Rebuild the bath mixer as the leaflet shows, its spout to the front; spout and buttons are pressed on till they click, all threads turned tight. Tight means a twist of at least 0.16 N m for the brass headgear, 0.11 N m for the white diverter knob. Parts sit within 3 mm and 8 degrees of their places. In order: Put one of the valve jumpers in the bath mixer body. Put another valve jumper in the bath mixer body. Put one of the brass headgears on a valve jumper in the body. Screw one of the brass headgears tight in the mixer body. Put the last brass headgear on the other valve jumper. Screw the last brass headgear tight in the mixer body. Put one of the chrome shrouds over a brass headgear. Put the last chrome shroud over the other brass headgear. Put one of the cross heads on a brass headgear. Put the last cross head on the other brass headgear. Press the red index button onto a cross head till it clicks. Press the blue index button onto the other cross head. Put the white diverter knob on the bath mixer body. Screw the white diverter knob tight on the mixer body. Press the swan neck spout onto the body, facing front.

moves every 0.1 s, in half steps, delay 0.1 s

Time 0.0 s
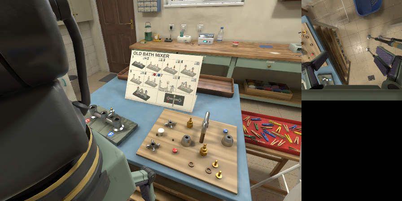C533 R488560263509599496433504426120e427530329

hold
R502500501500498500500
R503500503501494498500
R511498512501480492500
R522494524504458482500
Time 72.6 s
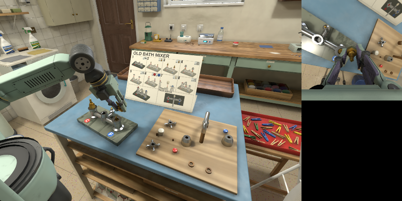C533 R466590376520596519598479502025e375552332

R478510497467470529500
R488516498482484517500
R496520499493494508500
R498514499499498504500
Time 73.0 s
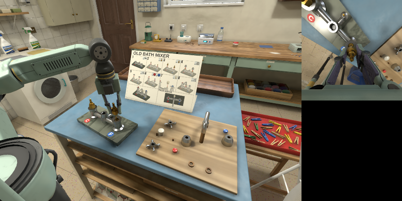C533 R462593375501600500597499523025e381546337

hold
hold
hold
R500502500
R500506500
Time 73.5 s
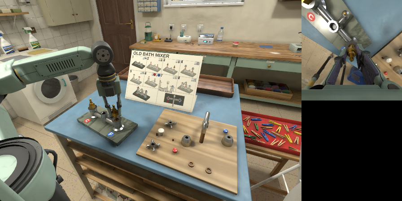C533 R462594375500600500597500523025e381545337

R500510500
R500512500
R500510500
R500510500
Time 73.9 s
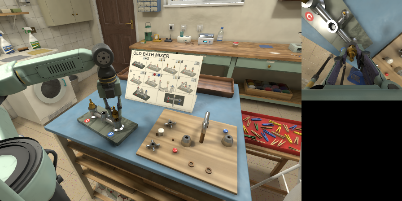C533 R462596375500600500597500523025e381547337

R500510500
R500510500
R500510500
R500510500
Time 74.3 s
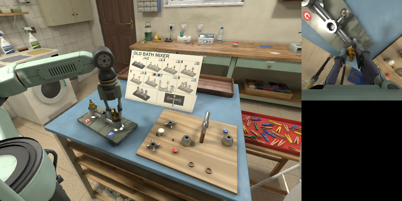C533 R462599375500600500597500523025e381548337

R500506500
hold
R500500500500500500500
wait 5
R500500500500510500500
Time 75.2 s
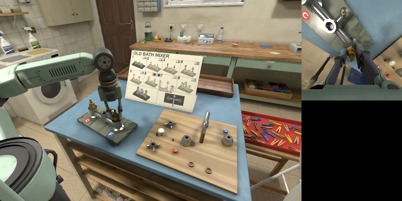C533 R462600375500600500597500523025e380548337

R500500500500522500500
R500500500500528500500
R500500500500532500500
R500500500500560500500
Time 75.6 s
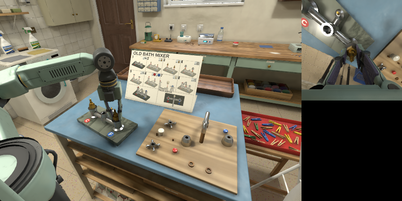C533 R462600375500600500600500504025e380550338

R500502500500592500500
R500502500500606500500e499506502
R500502500500610500500
R500502500500608500500e499508502
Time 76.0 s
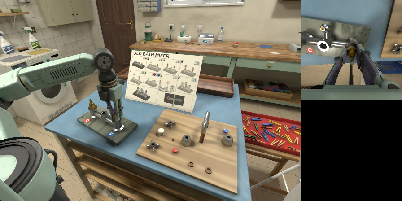C533 R462600375500600500577500437025e380553339

R500502500500610500500e501494498
R500502500500610500500
R502502501500608500500e500500500
R502500501500608500500e499492497
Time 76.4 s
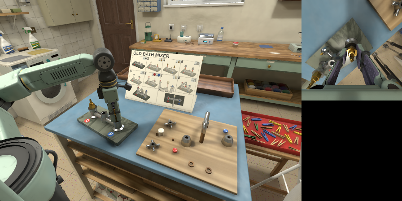C533 R462600376500600500517500401025e380553339

R501500498500610500500
R501500498500610500500e500500500
R501500498500610500500e501494498
R501500498500610500500e498502499
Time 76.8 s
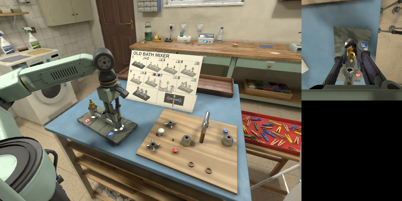C533 R462600376500600500432500426025e380552339

R501500498500608500500e501494498
R501500498500610500500
R501500498500608500500e500502500
R501500498500610500500e501494498
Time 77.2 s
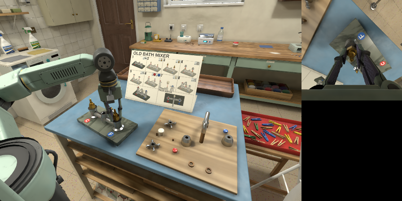C533 R462600376500600500400500497025e381553339

R501500498500606500500
R499500497500586500500
R499500497500562500500
R499500497500538500500
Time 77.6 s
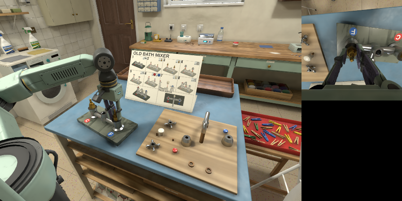C533 R462600376500600500418500557025e381556340

R499500497500520500510
R499500497500508500500
hold
R500498500500500500500
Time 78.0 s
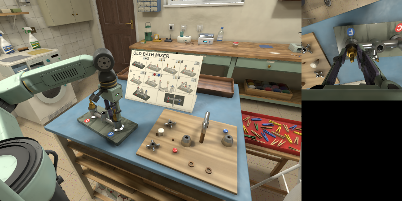C533 R462600375500600500424500565033e381557340

R500500500500496500500
R500500500500478500500
R500500500500454500500
R499500502500426500500
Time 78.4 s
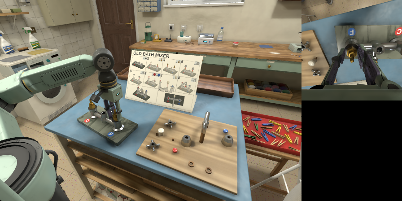C533 R462600375500600500417500556036e380556340

R499500502500402500500
R500500500500394500500e500460487
R501500498500394500500
R500498500500394500500
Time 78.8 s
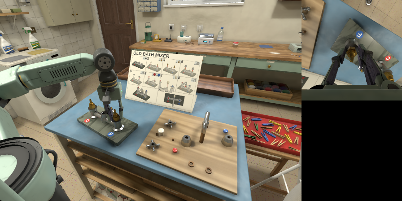C533 R462600375500600500401500488036e381550338

R500500500500392500500
R500500500500394500500
R500500500501394498500e500488494
R500498500501392498500e499494496
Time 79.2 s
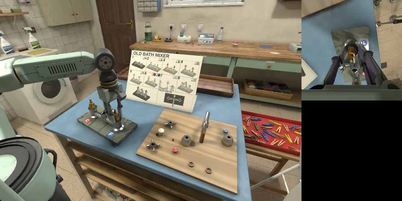C533 R462600375499600500440500420036e381541335

R500500500500394500500e499498497
R500500500500392500500e500500500
R500500500500392500500e499506502
R500500500500392500500e498502499
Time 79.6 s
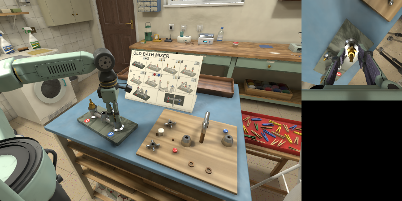C533 R462600375500600500516500401036e381541335

R500500500500394500500e501496498
R500500500500394500500e500502500
R500500500500390500500e501494498
R500500500500390500500e500500500
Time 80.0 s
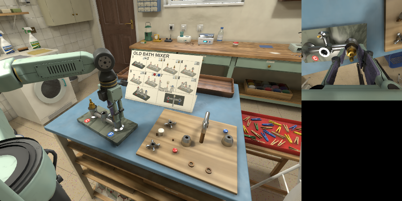C533 R462600375500600500587500450036e381541335

R500500500500390500500e500498500
R500500500500392500500e499510504
R500500500500394500500e500500500
R500500500500392500500e500500500
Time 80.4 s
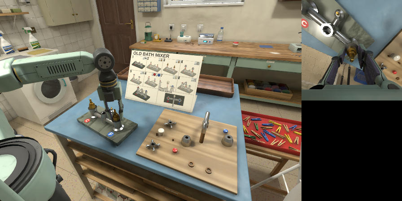C533 R462600375500600500598500518036e381541335

R500500500500392500500e501496498
R500500500500394500500e503494499
R500500500500396500500e499504502
R500500500500416500500
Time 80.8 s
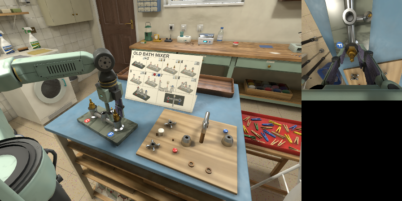C533 R462600375500600500547500588036e381541335

R500500500500442500500
R500500500500464500500
R500500500500482500500e500500500
hold
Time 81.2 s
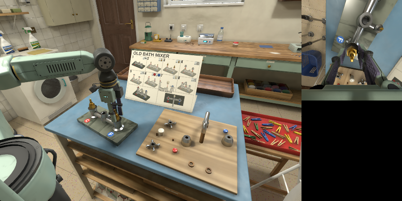C533 R462600375500600500519500598036e382539334

R500500500500498500500
hold
R500500500500500500464
hold
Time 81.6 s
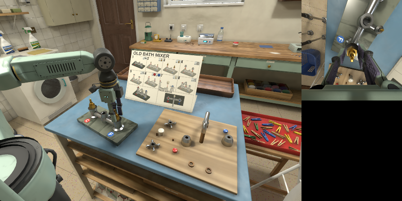C533 R462600375500600500517500598035e381539334

hold
hold
hold
hold
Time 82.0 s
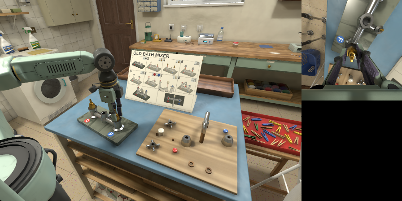C533 R462600376500600500517500598026e381539334

hold
hold
hold
hold
R500500500500522500500
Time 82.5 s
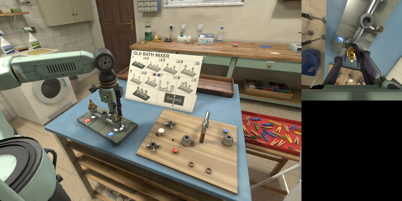C533 R462600376500600501517500598025e381539334

R500500500500548500500
R500500500500576500500
R500500500500596500500
R500500500500606500500
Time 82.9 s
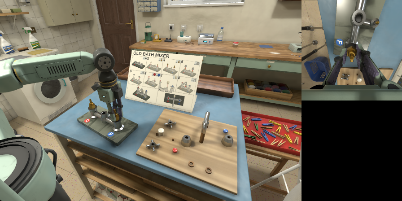C533 R462600376500600500556500583025e381544336

R500500500500608500500e499546516
R500500500500606500500
R500500500500608500500
R500500500500608500500e501512504
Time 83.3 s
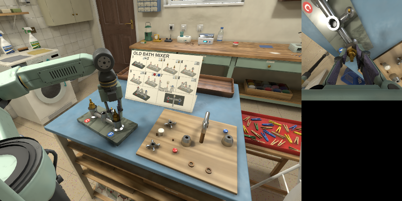C533 R462600376500600500598500518025e380553339

R500500500500610500500e502498501
R500500500500610500500
R500500500500608500500e501494498
R500500500500606500500
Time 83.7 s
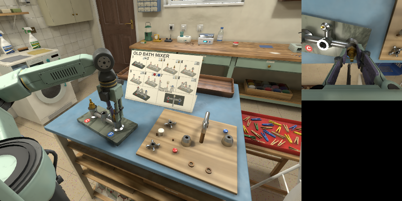C533 R462600376500600500586500449025e380554339

R500500500500608500500e501504503
R500500500500608500500e501490498
R500500500500608500500
R500500500500608500500e500500500
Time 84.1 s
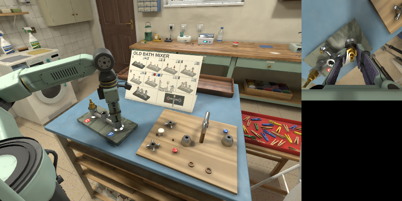C533 R462600376500600500515500401025e381553339

R500500500500610500500e499494497
R500500500500606500500
R500500500500610500500e499494497
R500500500500608500500
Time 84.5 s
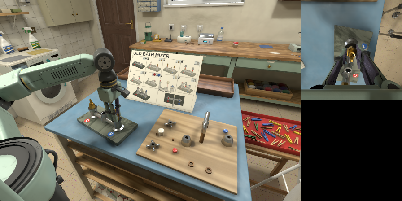C533 R462600376500600500439500421025e381553339

R500500500500608500500e496504499
R500500500500608500500e499494497
R500500500500606500500
R500500500500608500500e497496497
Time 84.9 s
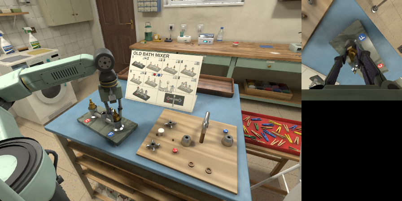C533 R462600376500600500401500489025e381553339

R500500500500604500500e497490495
R500500500500584500500
R500500500500560500500
R500500500500534500500
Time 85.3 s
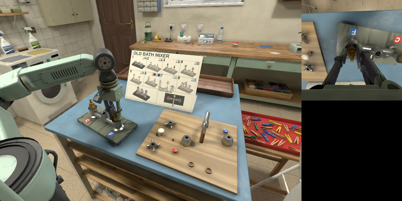C533 R462600376500600500416500554025e381554339

R500500500500520500510
hold
hold
R500500500500500500500
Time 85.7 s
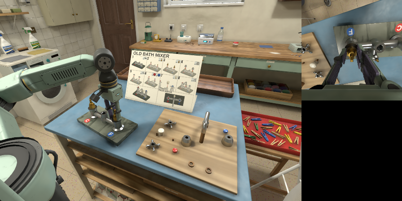C533 R462600376500600500423500564030e381555340

R500500500500496500500
R500500500500478500500
R498500499500454500500
R498500499500426500500
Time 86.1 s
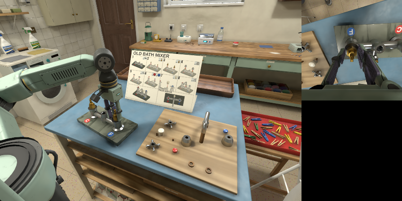C533 R462600376500600500417500555036e381553339

R501500498500404500500
R503500499500396500500e500462487
R500500500501392498500
R499500502501390498500
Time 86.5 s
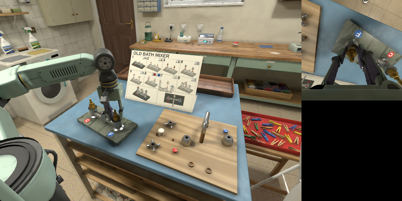C533 R462600375499600500400499499036e381548338

R500498500500392500500
R500500500500392500500e502484494
R500500500500394500500
R500500500500392500500e500500500
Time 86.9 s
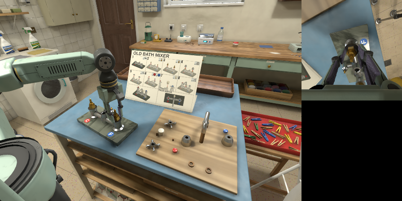C533 R462600375500600500432500427036e381541335

R500498500500392500500e498502499
R500500500501392498500e497510501
R500500500500390500500e497506501
R500500500500394500500e501494498
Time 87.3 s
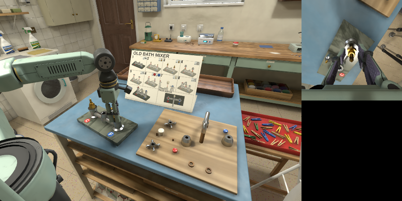C533 R462600375500600500506500400036e381541335

R500500500500392500500e500500500
R500500500500392500500
R500500500500392500500e498502499
R500500500500392500500e500502500
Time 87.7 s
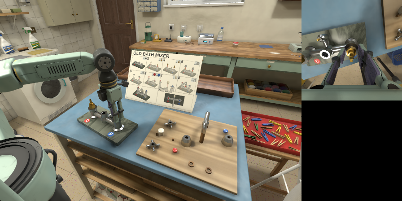C533 R462600375500600500576500435036e381540335

R500502500500392500500e499512504
R500500500500394500500e500500500
R500500500500394500500e501502503
R500500500500392500500e500498500
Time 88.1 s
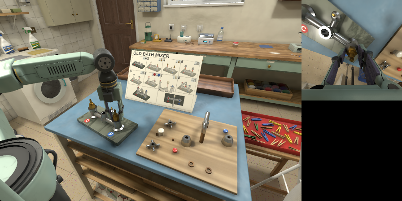C533 R462600375500600500598500519036e381541335

R500500500500392500500e501490496
R500500500500392500500e500500500
R500500500500398500500
R500500500500418500500e504484495
